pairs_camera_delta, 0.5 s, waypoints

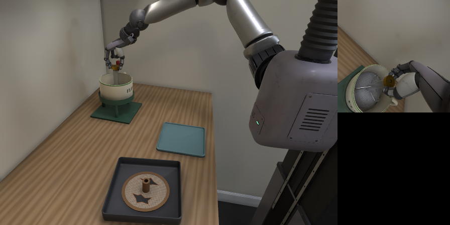R -210 -182 831, -7 85 52, -96 -20 19, 26, tips 13 19 104, 21 58 106, 5 56 106, -8 34 55. Base. Camera 1359, 7 -85 -52

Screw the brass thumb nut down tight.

position x=+0 y=+1 z=+0 rotation rx=-0.7 ry=+6.7 rz=+4.1 grip=-19 thumb thumb_x=+2 thumb_y=+25 thumb_z=-7 index index_x=-2 index_y=-15 index_z=-4 middle middle_x=-1 middle_y=-11 middle_z=-5 ring ring_x=+0 ring_y=+0 ring_z=-5
